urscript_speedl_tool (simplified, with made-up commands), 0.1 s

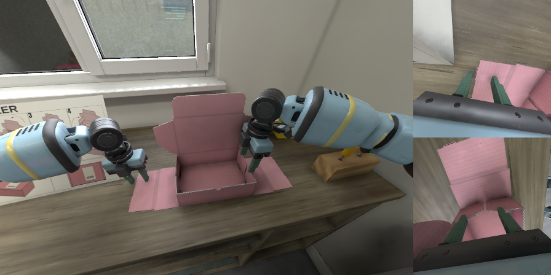R 142 363 324, -6 100 1, 13 2 -99, 69. L -243 429 291, 10 100 2, 98 -10 16, 41. Base. Camera 443, 0 63 78, 100 0 0

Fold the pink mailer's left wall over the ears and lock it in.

right: speedl(in_tool([0.000, 0.000, 0.000, 0.00, 0.00, 0.00]), a=5)
right: rq_move(93)
left: speedl(in_tool([-0.001, 0.039, -0.005, 0.00, 0.00, 0.00]), a=5)
left: rq_move(161)
set_base([0.000, 0.000, 0.00])
